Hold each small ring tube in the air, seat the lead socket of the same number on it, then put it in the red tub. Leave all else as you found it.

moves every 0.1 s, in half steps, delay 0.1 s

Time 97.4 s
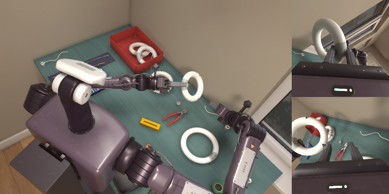C554 R599727403481558579584552482049e574698284 L561710422596478480471420448029e418729432

R566552465490490472500
R562566483490492472500
R555582500492490471500
R551592508491490469500
R548594511491492469500
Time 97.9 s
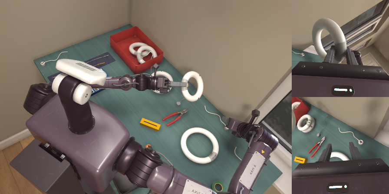C554 R618743394491568573596526487049e575698287 L561710422596478480471420448029e417729432

R548590511492492471500
R541582509492492477500
R529570505494496483500
R515548501498498488500
R506528498
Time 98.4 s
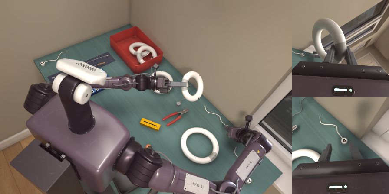C554 R631767397502574567600503494049e576706298 L561710422596478480471419448029e417729432

R501510497499500496500
R497502499
hold
hold
R499504509501500502500
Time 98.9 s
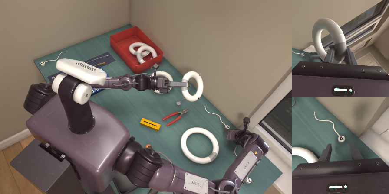C554 R632771397504575566600500495049e575707299 L561710422596478480471420448029e417729432

R502512518501498502500
R505520526
R503524528500498500500
R500524525
R497522522
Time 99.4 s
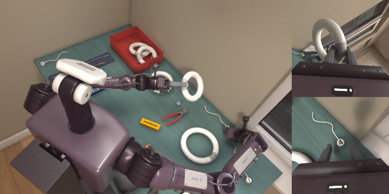C554 R634775402502575567600501496049e576709308 L561710422596478480471419448029e417729432

R497518516
R497510510
R495504504
hold
R496498499
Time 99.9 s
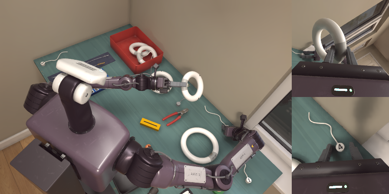C554 R634780406502574567600501496049e575710314 L561710422596478480471420448029e417729432

hold
R496496499500500500460
R496496499500500500460
R497496497500500500460
R497498497
R496498499499500498463
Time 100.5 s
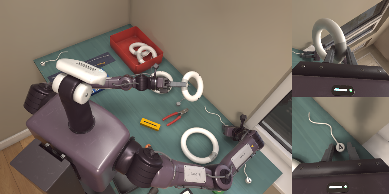C554 R634780406502575567600501496025e575710314 L561710422596478480471420448029e417729432

R496498499
R495496498
R497490497 L496498499504498499500
R497478499 L494498500509498497500
R496460499 L491498503514496493500
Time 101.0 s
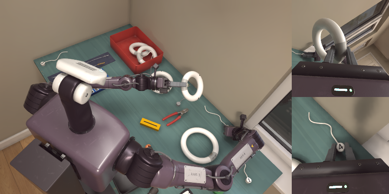C554 R634779406502575566600500496024e575710313 L561710422596478481471421446029e417729432

R491444499501500502500 L489496506522494490500
R480432498503502508500 L487496505528492488500
R465428497502502512500 L487496505531492487500
R444430496503504520500e502496480 L485496505533492484500
R427432498503506528500 L486496507533490484500
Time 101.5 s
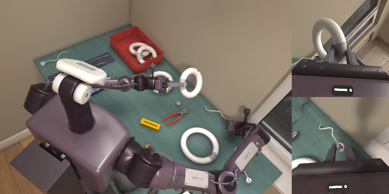C554 R629763406498574567600507495024e577706308 L558709423594473481468439427029e416728433

R415434498504506535500 L485498505533490486500
R410436497504506537500 L485496505533490486500
R408436498504508537500 L485496505533490486500
R406436498505508539500 L487498505533492484500
R408434498505508539500 L487498505533492484500
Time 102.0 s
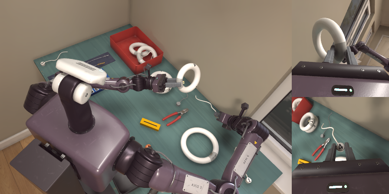C554 R606746406481568571592538488024e576706298 L555709425592467480469470410029e414726434

R411434499504508537500 L487498505531490487500
R412430503504506537500 L485496505531490487500
R412426507504506537500 L485498505533492486500
R415422510504508537500 L485498505533492486500
R418420513504508537500 L485498505533490486500
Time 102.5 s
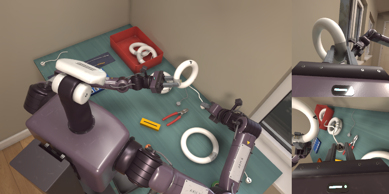C554 R581725408463554576569570483024e573707291 L552709427589461476476506403029e413724436

R422418514506506536500 L484498503533490484500
R423422516505506534500e493532522 L487496505533492484500
R426436519503506528500 L489498504530492488500
R433452525503504522500 L489498504524492490500
R444472528503502514500 L490498501517496494500
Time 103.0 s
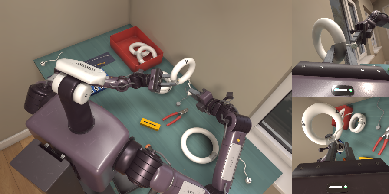C554 R563708412455540580547586483024e572713294 L549709428586458472486534407029e412722437

R454492526 L494498500511498496500
R469500519
R481502511
R491500505
hold
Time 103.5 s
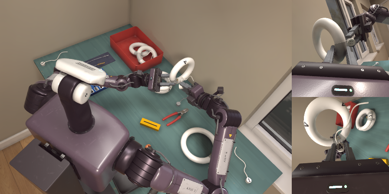C554 R554706418454538580543589483024e571717300 L548709428586458470488541409029e412721438

hold
R495500498
hold
R497498499
hold
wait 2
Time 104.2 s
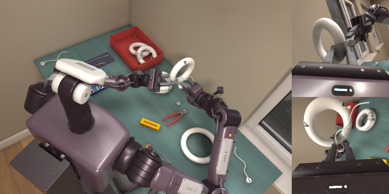C554 R554706418454538580544588483024e571717300 L548709428586458470488541409029e412721437

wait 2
R500496513501502502500
R505494528499502504500
R505494539499502504500
R502496542499504503500
R493498528
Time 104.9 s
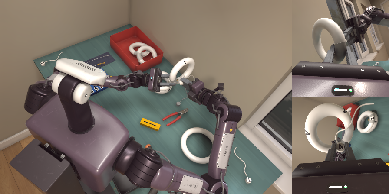C554 R556705425454537581541590482024e572717305 L548709429586458470488541409029e412721437

R487502511 L495496498
R490502501501500502500
hold
R497498499
hold
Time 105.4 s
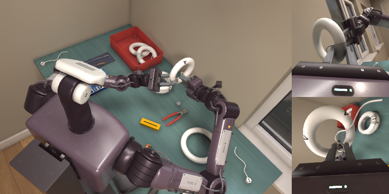C554 R554706428454536581539590482024e572717309 L548709428586458470488541409029e412721438

hold
hold
R493498498499498498500
R491500499499496498500
R490502501499496498500
R490502501
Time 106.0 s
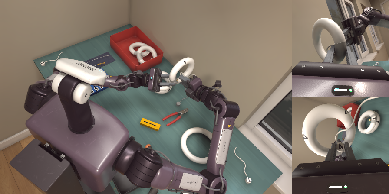C554 R554706428453537580540590482024e572717310 L548709428586458470488541409029e412721438

R487502500
R485504501
R482506502
R476508504
R472510503
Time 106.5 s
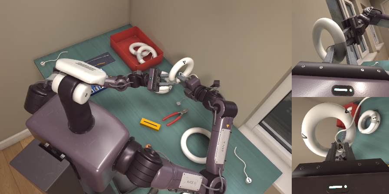C554 R552707429454537581541589482024e572718310 L547709429586458470489541409029e412721438

R469512502
R467512503
R472512503
R472510503499494503500
R475508500
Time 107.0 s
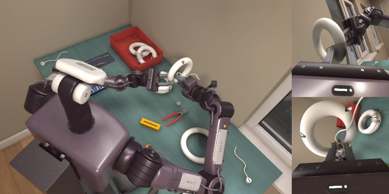C554 R550708429455537581541589482024e571719310 L546710429586458470488541409029e411721437

R487502498
R498496494
R506492494
R511490494
R507492496
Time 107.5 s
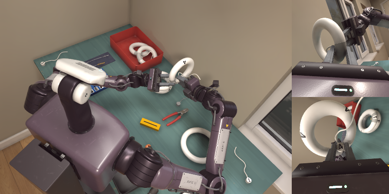C554 R552707428453537580541590482024e572718310 L548709428586458470488541409029e412721438

hold
hold
R499496498500500500510
hold
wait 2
R501496496
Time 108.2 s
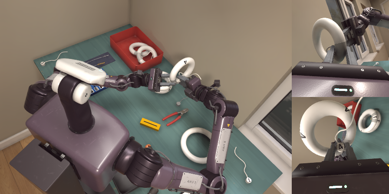C554 R553706428452537579540590482034e572717310 L548709428586458470488541409029e412721438

R507490483
R515484469e501496485
R519482464
R517484464
R509488478
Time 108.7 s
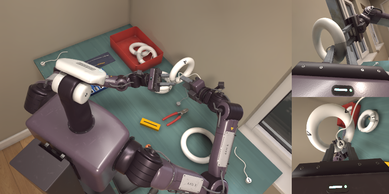C554 R556704423452537580540590482034e572716306 L548709428586458470488541409029e412721438

hold
hold
hold
hold
hold
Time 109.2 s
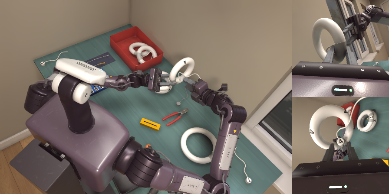C554 R557703420452537579540590482034e573715304 L548709429586458470488541409029e412721437

B501503498
B503511491
B505523482
B508535473
B511544466
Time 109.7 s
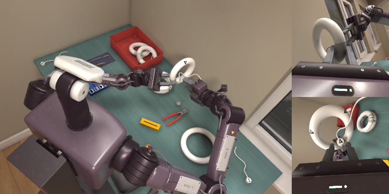C554 R557703421455537581539590481034e569715305 L548709429584458467485541410029e412721442

B514552460
B516558455
B516561452
B516561452
B516560453
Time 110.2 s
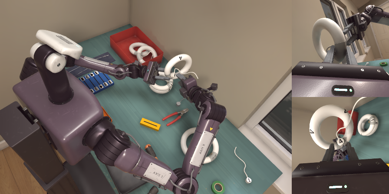C554 R550703427469537587536590474034e544715309 L542709437578458454470541414029e411721469

B515555456
B513549461
B511541468
B508531476
B505519485
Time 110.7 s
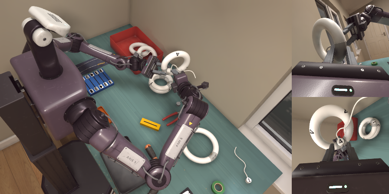C554 R545702433483538591532590469034e519715318 L539709444570458442457540419029e415721500

hold
hold
hold
hold
hold
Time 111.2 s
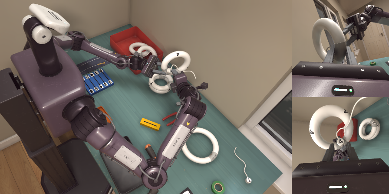C554 R545702432484537591531590469034e517715319 L539709443569458441456541420029e416721501

hold
hold
hold
hold
R497500497499500498500 L494498508501498504500
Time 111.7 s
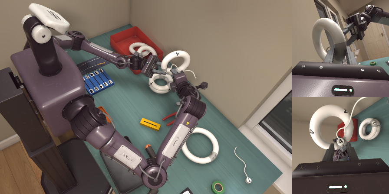C554 R545702433484537591531590469034e517715319 L539709444569458441457541420029e415721501

R497504497498500494500e503484490 L488498519504496507500
R496506493494498489500e504472480 L479496537506494513500
R495508487492496484500e504474480 L473494550509492520500
R497514484491496480500 L469494564513490525500
R498516482490496478500 L465496571516488528500
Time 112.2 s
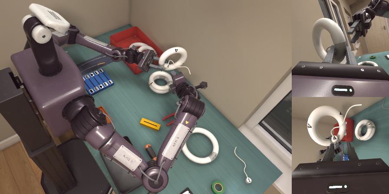C554 R545705431486543589540585466034e517711315 L535709453577471443456540420029e408715507

R498516482490496478500 L463494576516486528500
R497516480490498478500 L462494574516486528500
R497516480490498478500 L462496574514488529500
R499516479490496478500 L462496574515488531500
R500518481490496478500 L463496576517486530500
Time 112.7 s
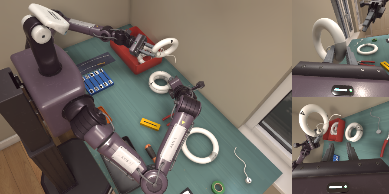C554 R545710425494554584560569459034e516705309 L525708476588506453455539420029e387696515

R500518481490496478500 L461494577516488528500
R499516479490496478500 L461496577514488529500
R499514479490496478500 L460496575515486531500
R499516479488496479500 L461498577517486530500
R499516479488498479500 L459502578517488530500
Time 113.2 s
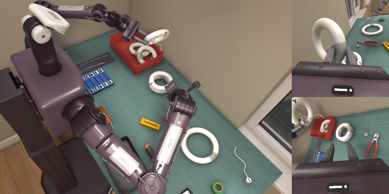C554 R545714421502562579573553456034e514702305 L515707495588534466454538420029e378688515

R500516481490498478500 L460510579517488530500
R500516483490496478500 L459520584517486530500e506474504
R500518483490496478500 L460534586514486529500
R499518485490496478500 L460542588514486529500
R497518486490496478500e496498495 L460548588517486530500
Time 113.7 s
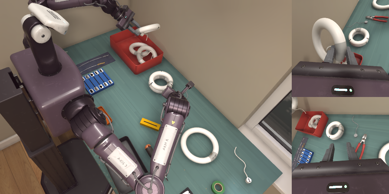C554 R546719416514568572583532454034e512697301 L505714518577562483453536419029e377681515

R499518485490496478500e495508498 L459546590517486530500
R499518485490496478500 L459546588517488530500
R500518487490496478500 L460544588517488530500
R500516487491498480500 L463540578514488527500
R500514487492498484500 L468532568512488523500
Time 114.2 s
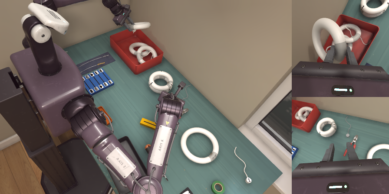C554 R546724413525570567589510456034e510696298 L494726543557582502453535419029e384678517

R499510490494498487500 L476524546510492518500
R497506492497498492500 L484514527508496510500
L493504511
hold
hold
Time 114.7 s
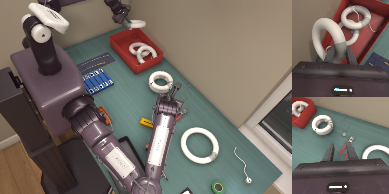C554 R546727412530570564590501457034e509693296 L490731553547588510453535419029e389677517

hold
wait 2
R500500494 L499498496
hold
L499498498
hold
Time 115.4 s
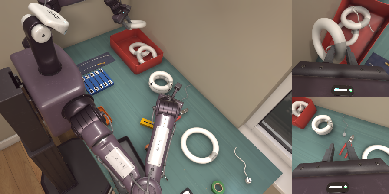C554 R547727412530570564590501457034e508692296 L490731553547587510453535419029e389677517

hold
L497512497
L497528497500498500500
L494554496
L494574496
L493584498502498499500
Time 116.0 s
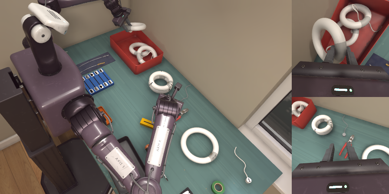C554 R547727412530570564590501457034e508692296 L490738552547588510454534418029e388679517

L495582498
L497576497500498500500
L498566501
L499554504e515510501
Re504510505 L499542509e516508499
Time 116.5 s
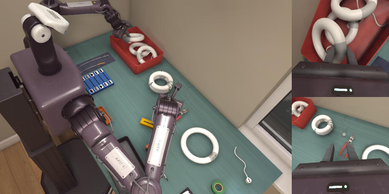C554 R547727412530570564590501457034e508692296 L489760552547588511455534418029e388686517

L500528513
L500524513
L501518510
L500510506
hold
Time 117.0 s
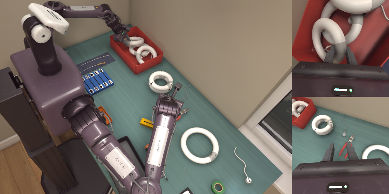C554 R547727412530570564590501457034e509693296 L490769556547588511455535418029e391688517

L498504501
hold
hold
L497504499498500501514
hold
hold
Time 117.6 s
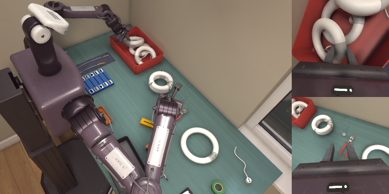C554 R547727412530570564590501457034e509693296 L490769556548587511455535418029e391689517

hold
hold
hold
L497494497
L495490498
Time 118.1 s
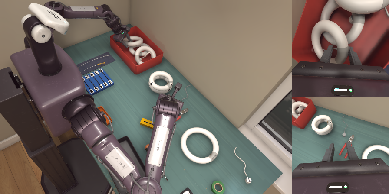C554 R547727412530570564590501457034e509693296 L490770556547588511455534418043e392689517

L493486498
L492474496
L490458497
L493434498
L495418498
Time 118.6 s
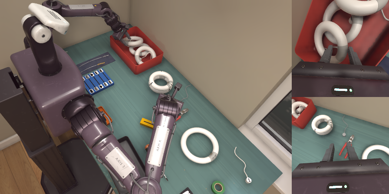C554 R547727412530570564590501457034e509693296 L488764556547587511455535418043e389687517

L497410499
L499412498
L499432498
L499454498
L499478498
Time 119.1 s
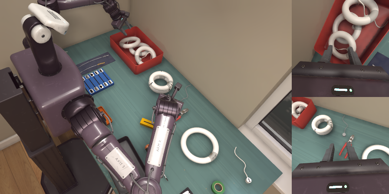C554 R547727412530570564590501457034e509693296 L488743556547587511455535418043e387680517

hold
hold
R496504506500500500518
R491510518500496500500 L499498498
R486520539498492501500
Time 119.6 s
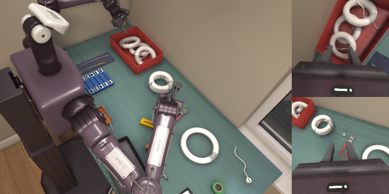C554 R547727412530570564590501457034e509694297 L488740556547588511455534418043e388679517

R480528558497490499500
R473534575497488499500
R467540583497486499500
R469540587499484498500
R469540587498484501500
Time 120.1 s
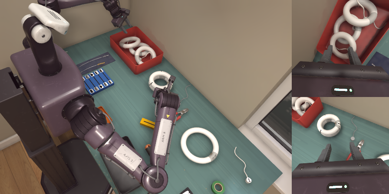C554 R541736430523572566594500466052e517712315 L488740556547588511455534418043e388679517

R470542584498484501500
R472542584500484500500
R472542584500486500500
R472542584498486501500
R475548576498486501500
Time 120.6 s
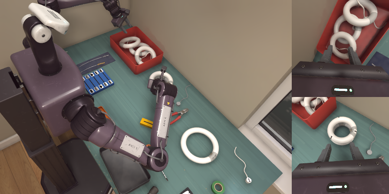C554 R533749457512573567598500483052e520723342 L488740556547588511455534418043e388679517

R479552567500488500500
R483554548500492500500
R490550531500496500500
R497540516502498499500
R498526507502498499500
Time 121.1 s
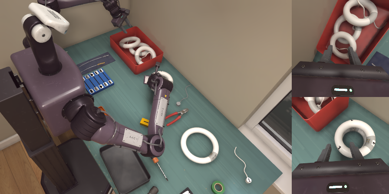C554 R528762471506574567600500491052e518727351 L488740556547588511455534418043e388679517

hold
R499502496
hold
hold
hold
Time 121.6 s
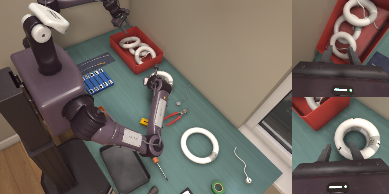C554 R528765472506574567600500492052e517728351 L488740556547588511455534418043e388679517

hold
R501498497
R502496499
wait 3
R496506506
R493514515e491510522
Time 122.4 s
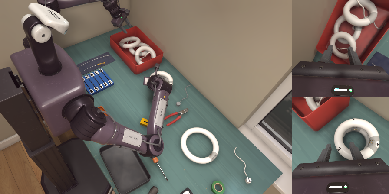C554 R528765473506574567600500492052e517728351 L488740556547588511455534418043e388679517

R493520523501500502500
R495524527
R498524526
R501522523
R500518517
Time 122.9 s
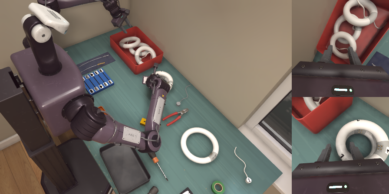C554 R527771479505574567600500492052e515730357 L488740556547588511455534418043e388679517

R499514509
R499506504
hold
hold
hold
